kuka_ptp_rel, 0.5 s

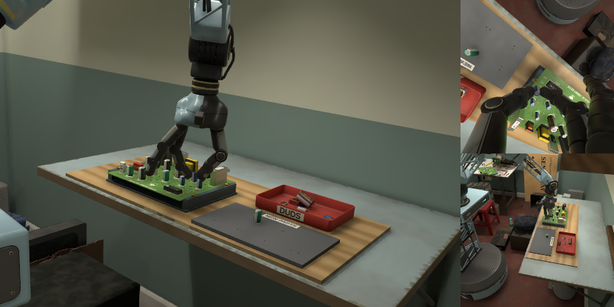R joints 9 42 36 102 -28 47 -90, 689 211 898, -4 4 -100, -65 76 6, 8, tips 0 -17 175, 30 96 176, 0 14 178, -30 95 176. Torso joints 478. Base. Camera -1 -534 1213, 71 66 -26, 69 -72 8

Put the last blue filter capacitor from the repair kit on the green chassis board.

PTP_REL {A1 -8.02, A2 0.74, A3 -0.10, A4 -2.18, A5 0.29, A6 0.91, A7 6.95}
GRIP(0.0)
